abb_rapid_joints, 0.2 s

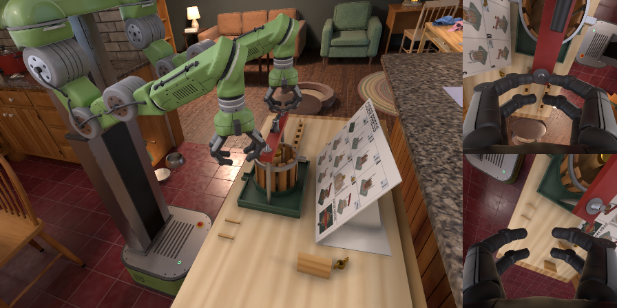R joints 0 15 86 14 115 153 85, 577 -200 273, 0 0 -100, 87 50 0, 34, tips 18 -25 131, 18 25 131, -18 24 130, -18 -25 130. L joints -8 33 64 15 56 -145 77, 630 126 264, 0 3 -100, -98 -20 -1, 19, tips 18 19 131, 18 -16 132, -18 -13 131, -18 12 130. Torso joints 718. Base. Camera 782 -687 668, -34 74 -58, 93 34 -11
T_ROB_R: MoveAbsJ [0.3,15.0,86.4,13.7,115.4,153.5,85.0], vmax, fine, tool0;
T_ROB_R: g_MoveTo 34.4;
T_ROB_R: Set_thumb [18.4,-25.2,130.6];
T_ROB_R: Set_index [18.4,25.1,130.8];
T_ROB_R: Set_middle [-18.4,24.4,130.3];
T_ROB_R: Set_ring [-18.4,-25.0,130.4];
T_ROB_L: MoveAbsJ [-8.3,33.1,63.8,14.5,55.9,-145.1,77.1], vmax, fine, tool0;
T_ROB_L: g_MoveTo 18.8;
T_ROB_L: Set_thumb [18.2,18.8,131.1];
T_ROB_L: Set_index [18.4,-16.0,131.6];
T_ROB_L: Set_middle [-18.4,-12.6,130.6];
T_ROB_L: Set_ring [-18.4,12.0,129.8];
Set_torso [717.7];
Set_base [0.0,0.0,0.0];

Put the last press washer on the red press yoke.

T_ROB_R: g_MoveTo 34.3;
T_ROB_R: Set_index [18.4,25.2,130.7];
T_ROB_R: Set_middle [-18.4,24.6,130.4];
T_ROB_R: Set_ring [-18.4,-24.6,130.5];
T_ROB_L: MoveAbsJ [-8.2,32.3,63.8,15.1,55.5,-144.7,76.7], vmax, fine, tool0;
T_ROB_L: g_MoveTo 4.0;
T_ROB_L: Set_thumb [18.2,15.8,129.8];
T_ROB_L: Set_index [18.4,-13.0,130.4];
T_ROB_L: Set_middle [-18.4,-12.9,130.7];
T_ROB_L: Set_ring [-18.4,12.2,130.0];
